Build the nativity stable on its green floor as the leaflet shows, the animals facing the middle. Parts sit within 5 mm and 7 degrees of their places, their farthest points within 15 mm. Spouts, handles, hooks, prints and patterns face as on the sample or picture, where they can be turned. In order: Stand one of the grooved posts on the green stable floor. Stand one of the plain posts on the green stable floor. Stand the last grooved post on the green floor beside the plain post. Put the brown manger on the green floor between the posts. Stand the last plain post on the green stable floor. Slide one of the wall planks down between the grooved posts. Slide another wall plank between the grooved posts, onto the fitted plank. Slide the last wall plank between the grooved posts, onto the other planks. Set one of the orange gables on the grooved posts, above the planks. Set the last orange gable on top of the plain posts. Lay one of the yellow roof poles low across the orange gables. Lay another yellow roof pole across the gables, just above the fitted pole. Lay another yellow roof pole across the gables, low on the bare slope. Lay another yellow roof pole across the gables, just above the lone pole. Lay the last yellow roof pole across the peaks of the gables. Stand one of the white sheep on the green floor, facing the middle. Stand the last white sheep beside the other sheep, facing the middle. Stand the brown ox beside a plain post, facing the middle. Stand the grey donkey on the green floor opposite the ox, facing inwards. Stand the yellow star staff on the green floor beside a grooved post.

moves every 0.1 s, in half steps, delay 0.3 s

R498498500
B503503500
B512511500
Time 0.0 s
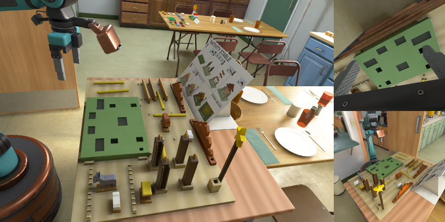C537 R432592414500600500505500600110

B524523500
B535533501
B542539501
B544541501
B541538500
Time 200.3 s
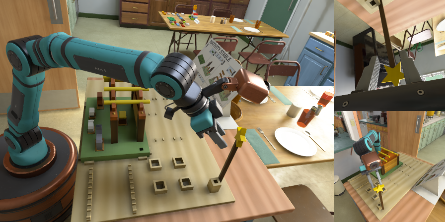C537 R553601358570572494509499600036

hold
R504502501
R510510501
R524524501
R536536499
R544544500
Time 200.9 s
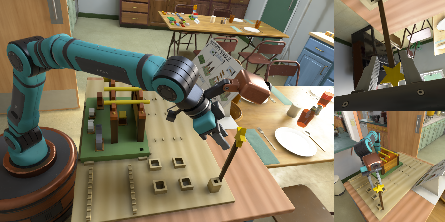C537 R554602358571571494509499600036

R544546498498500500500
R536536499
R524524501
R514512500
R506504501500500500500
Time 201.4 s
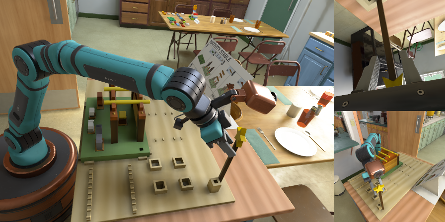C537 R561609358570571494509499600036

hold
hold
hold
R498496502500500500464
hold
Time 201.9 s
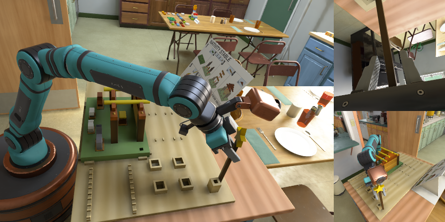C537 R564612357570571494509500600036

hold
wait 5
R496484503
R496470503
R496446503
R496428503
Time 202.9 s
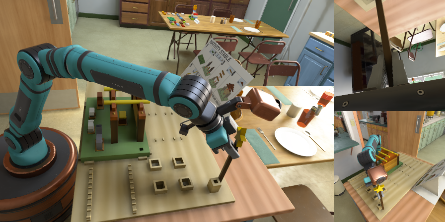C537 R564611357570571494509500600011

R494418503
R489414506500498500500
R468422515500496500500
R441430524500492500500
R402444538500488500500
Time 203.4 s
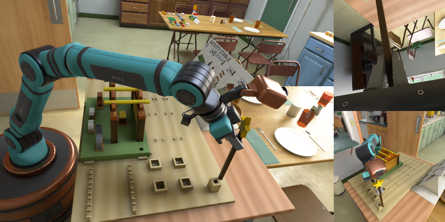C537 R563599358570571494508500600011

R369458548500484500500
R344476554500480502500
R332490558500480502500
R326504556500480502500
R326512556500480502500
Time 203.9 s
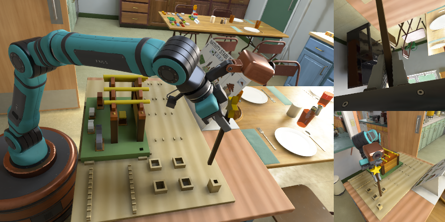C537 R546590364571571499501500600011

R328522558500478500500
R335530559500478500500
R353538559500480500500
R374542556500482500500
R412542549500486502500
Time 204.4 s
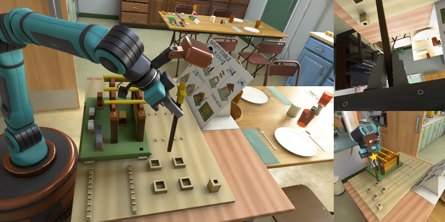C537 R515593374570571509487500599011

R443540538
R476532528
R495526519
R504514512500498500500
R503506506
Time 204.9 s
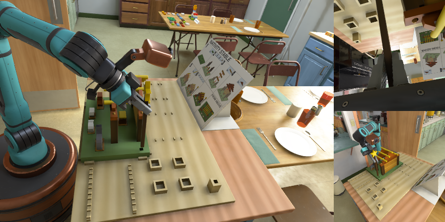C537 R498601383569571515479500598011

hold
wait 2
R498502500
R498506500
R498512500
R498516502
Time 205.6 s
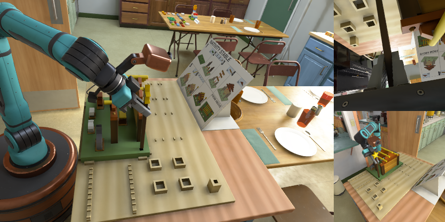C537 R499603384569571516478500598011

R498526502
R498534502
R498536502
R498532502
R498524502
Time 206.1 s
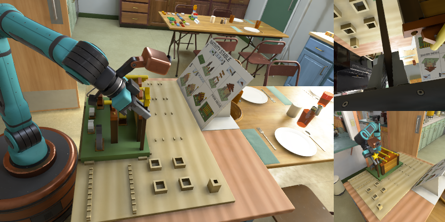C537 R499607384569571516478500598011

R498518502
hold
R500510502
R502506502
R502500502
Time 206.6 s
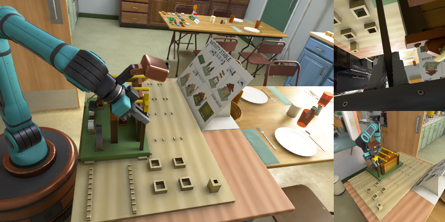C537 R498610384569570515478500598011

hold
hold
hold
R498498502500500500513
hold
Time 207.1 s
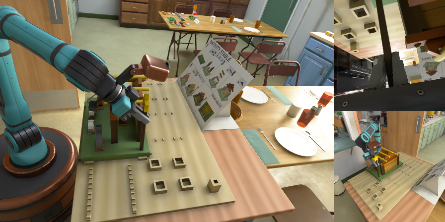C537 R499611384569571516478500598011

hold
hold
hold
hold
R490490501
R480478499
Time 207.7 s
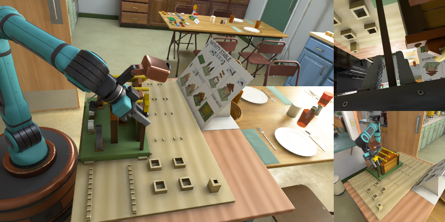C537 R499611384569571516478499598024

R459456494
R438436488
R417414483
R404402481
R407402483
R419416485
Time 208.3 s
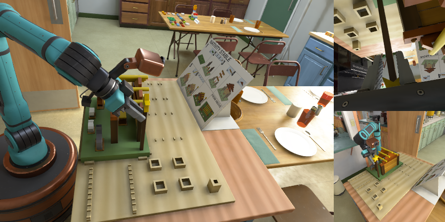C537 R492603382569571516478499598024

R440436488
R456454492
hold
hold
hold
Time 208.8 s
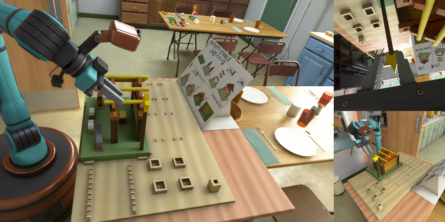C537 R477588379569571516478500598024

R496496503
hold
hold
hold
hold
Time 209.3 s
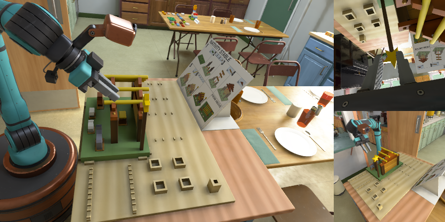C537 R476587378569571516478499598024

hold
hold
hold
hold
hold
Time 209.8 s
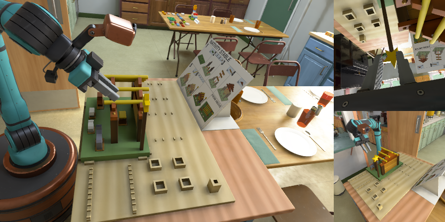C537 R476587378569571516478499598024

done
